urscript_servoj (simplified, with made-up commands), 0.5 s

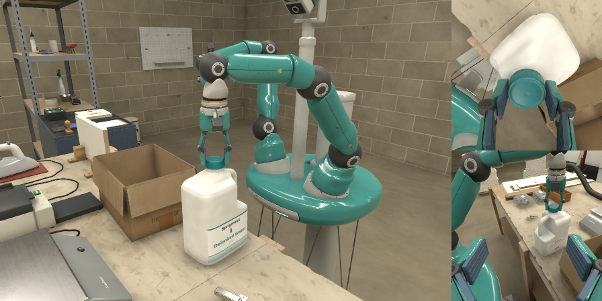R joints 22 -20 119 60 85 77, 326 -163 424, 33 92 -20, 94 -34 -2, 96. L joints -19 38 55 -19 92 -105, 555 129 267, 1 0 -100, 83 -55 1, 46. Torso joints 580. Camera 986 749 559, -57 -75 -33, -80 60 0
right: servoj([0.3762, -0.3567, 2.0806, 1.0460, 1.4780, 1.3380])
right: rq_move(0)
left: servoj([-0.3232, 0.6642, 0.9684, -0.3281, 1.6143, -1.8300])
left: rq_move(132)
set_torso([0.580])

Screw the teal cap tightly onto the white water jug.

right: servoj([0.3689, -0.3521, 2.0760, 1.0458, 1.4718, 1.3430])
left: servoj([-0.3140, 0.6718, 0.9868, -0.3326, 1.6018, -2.0177])
left: rq_move(157)
